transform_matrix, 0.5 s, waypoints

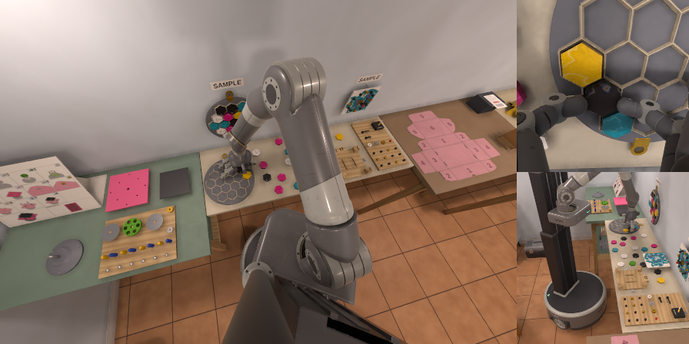R 376 407 25, -3 5 -100, -54 84 6, 36, tips 0 -31 158, 30 111 168, 0 28 161, -30 111 167. Base. Head 19 64. Camera -2 177 878, 41 14 -90, 32 -95 0
matrix: -0.841 -0.541 -0.027 0.376 -0.541 0.839 0.050 0.407 -0.005 0.056 -0.998 0.025; gripper: 0.036; thumb: 0.000 -0.031 0.158; index: 0.030 0.111 0.168; middle: 0.000 0.028 0.161; ring: -0.030 0.111 0.167
base: 0.000 0.000 0.000
head: 0.327 1.121

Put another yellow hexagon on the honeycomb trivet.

matrix: -0.854 -0.519 -0.020 0.383 -0.520 0.854 0.034 0.397 -0.001 0.039 -0.999 0.048; gripper: 0.048; thumb: 0.000 -0.036 0.158; index: 0.030 0.119 0.162; middle: 0.000 0.035 0.161; ring: -0.030 0.119 0.161
head: 0.325 1.120
